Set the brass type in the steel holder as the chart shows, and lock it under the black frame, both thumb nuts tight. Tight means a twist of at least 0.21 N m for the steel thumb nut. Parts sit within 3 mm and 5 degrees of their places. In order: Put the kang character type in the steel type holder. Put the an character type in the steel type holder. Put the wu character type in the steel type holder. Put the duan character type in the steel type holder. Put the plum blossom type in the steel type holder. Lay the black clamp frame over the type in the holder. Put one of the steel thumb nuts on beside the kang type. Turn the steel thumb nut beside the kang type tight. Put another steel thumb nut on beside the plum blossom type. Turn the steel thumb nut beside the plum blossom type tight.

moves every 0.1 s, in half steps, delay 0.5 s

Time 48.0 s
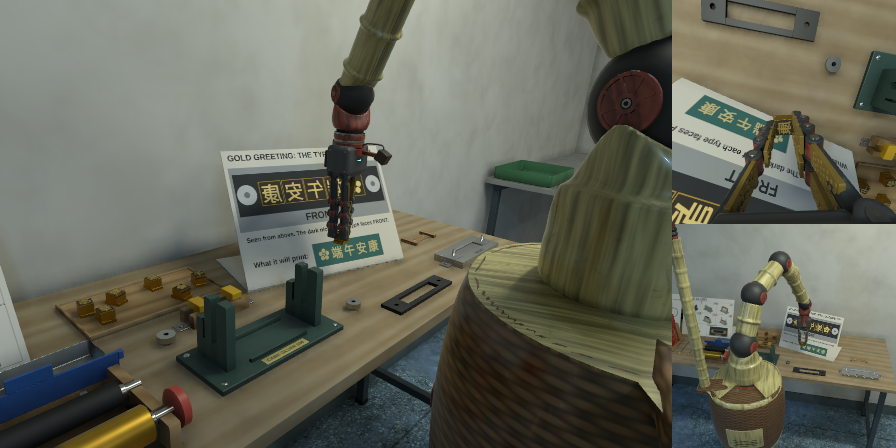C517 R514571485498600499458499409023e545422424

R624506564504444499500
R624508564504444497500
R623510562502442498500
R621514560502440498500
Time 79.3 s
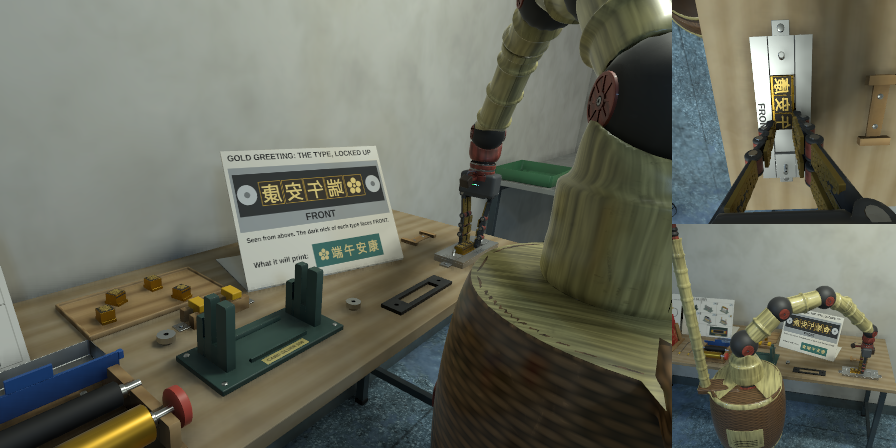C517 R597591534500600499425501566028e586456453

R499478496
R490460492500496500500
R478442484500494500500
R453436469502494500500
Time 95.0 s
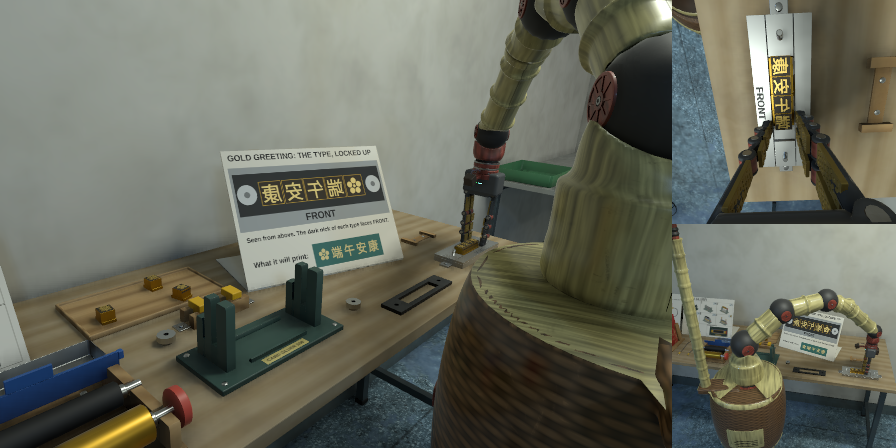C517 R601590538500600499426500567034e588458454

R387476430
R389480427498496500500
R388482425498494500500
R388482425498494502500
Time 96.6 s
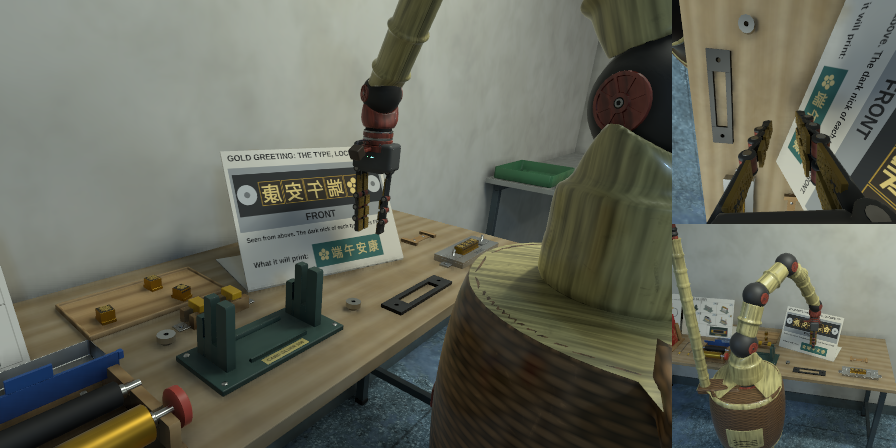C517 R518569488500600500417500556034e543421421

R380500435
R379504440500494502500
R378510446500494502500
R374516455
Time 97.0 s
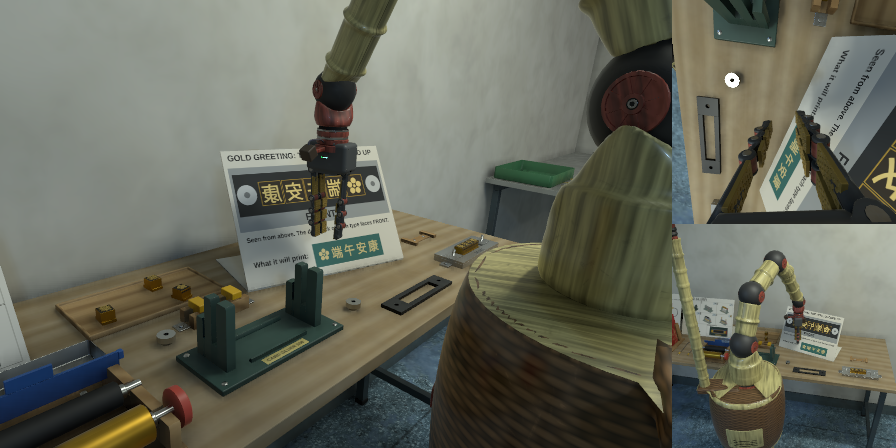C517 R494569473501600500415501552034e531421414

R374528465498496502500
R377540477
R388550485498498502500
R410554490
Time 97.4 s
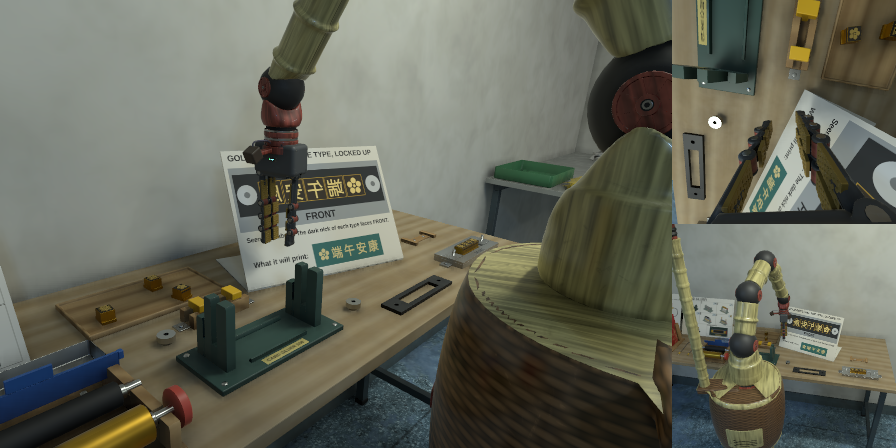C517 R470570461501600501413501549034e518425408

R437550493501498504500
R465536497501498504500
R484520499
hold
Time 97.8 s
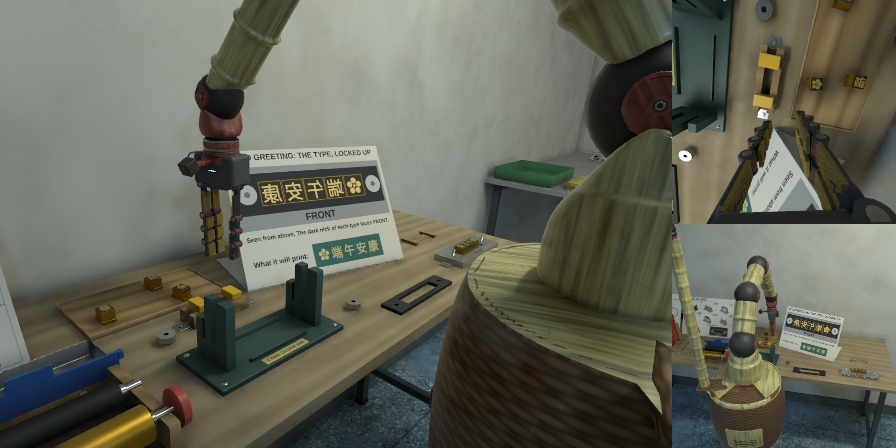C517 R447575455501600500412501547034e506433407

Re485510507
hold
hold
hold
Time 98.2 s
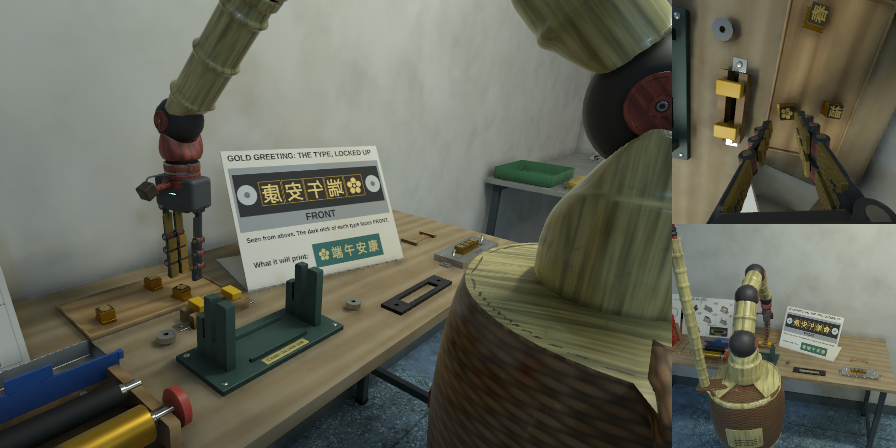C517 R432586453501600500411501546034e497445407

hold
hold
R504496501
hold
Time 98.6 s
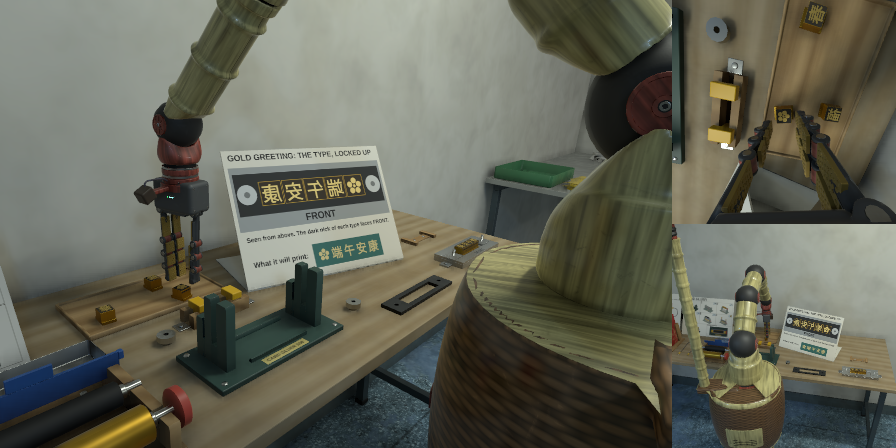C517 R432587453500600500411500546034e496446408

hold
hold
R502500500500498500500
R502506500
R502514500
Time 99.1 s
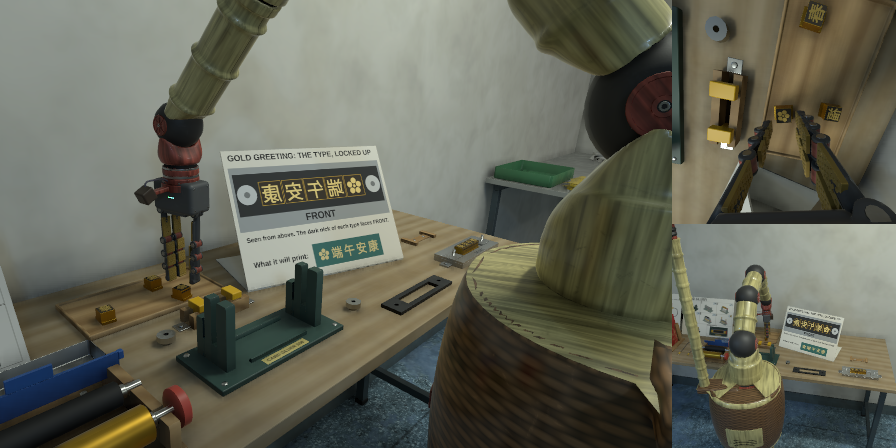C517 R432587453500600500411500546034e496446408

R502518500
R502518498
R504514497
R504508499
R502502500
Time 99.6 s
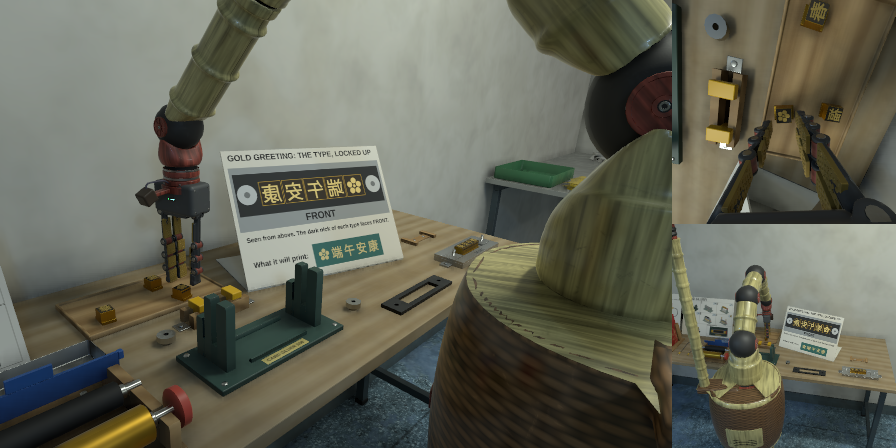C517 R432589453500600500411500545034e495447408

hold
hold
R502496500500498500482
hold
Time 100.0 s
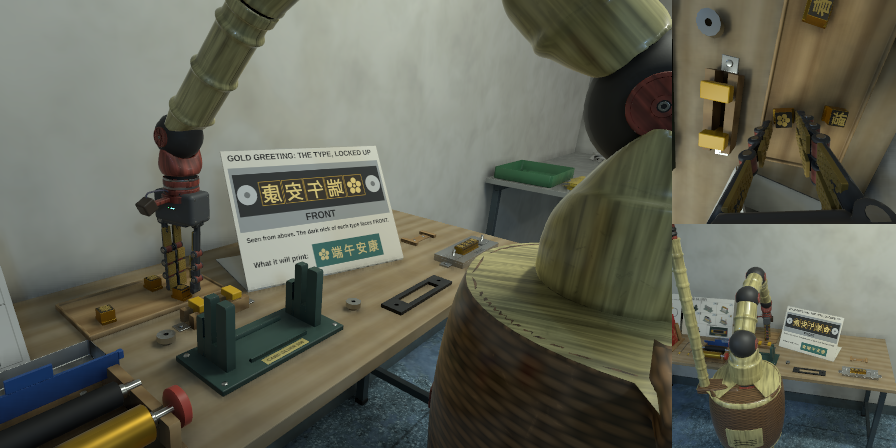C517 R432592453500600500411500545034e494450409

hold
hold
hold
hold
hold
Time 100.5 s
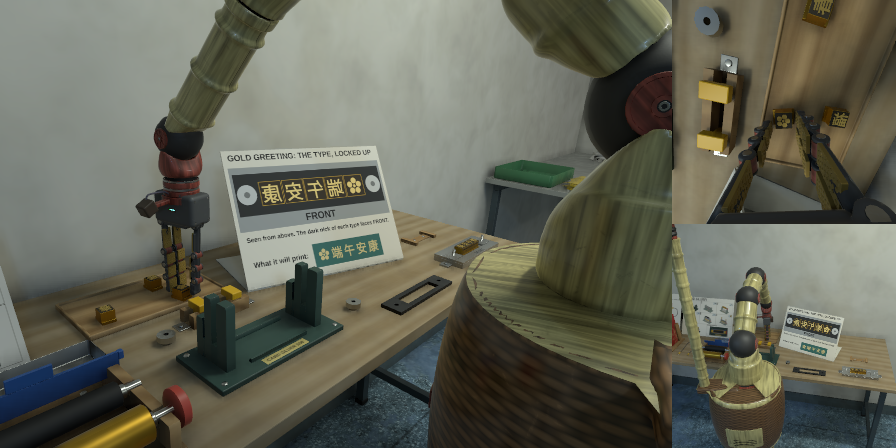C517 R432592453500600500411500545034e494450409

hold
hold
R502496500500500500490
hold
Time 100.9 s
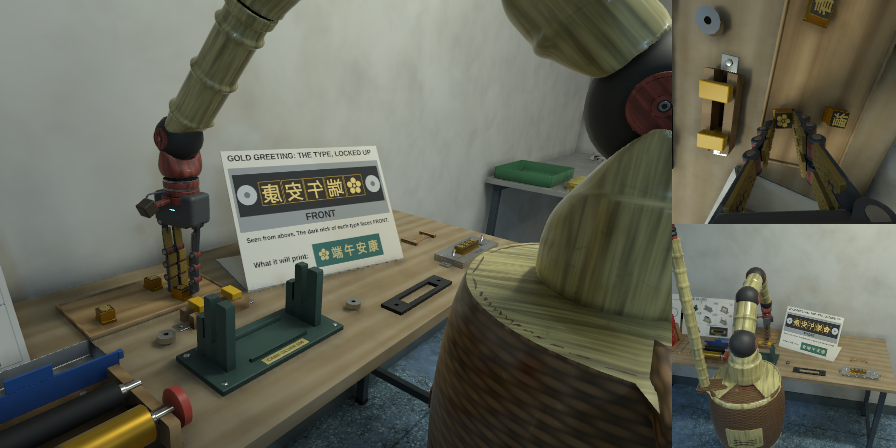C517 R432592453500600500410500544024e494450409

hold
hold
hold
R504486499
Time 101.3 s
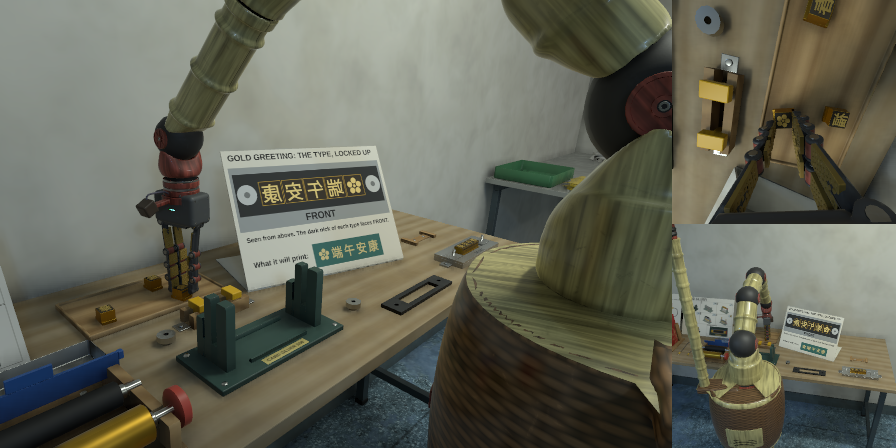C517 R432592453500600500410500544023e494450409

R508470500500502500500
R517444503
R531426504500504500500
R559418508
R589424514500504500500
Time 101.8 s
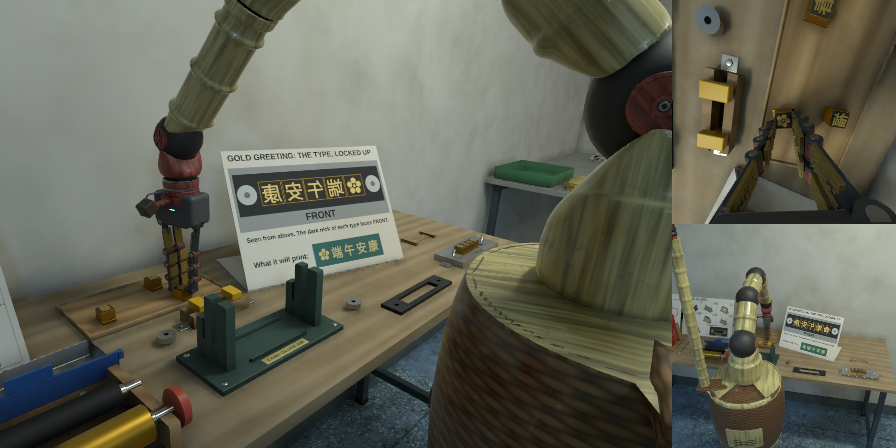C517 R432592453500600500410501544023e494450409

R611438522498504500500
R620452528498504498500
R624468535500504498500
R622478544500506498500
